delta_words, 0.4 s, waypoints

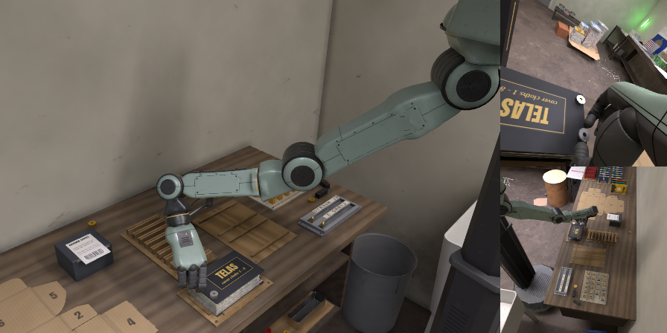R -119 849 898, 0 100 0, 37 0 -93, 15, tips 22 32 129, 23 80 130, 8 53 89, -13 49 79. Base. Camera 899, 2 48 88, 100 -3 0

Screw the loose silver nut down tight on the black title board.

R right 0 tipaway 0 close 9t500506500i500492500m500500499r500500500 B500500500
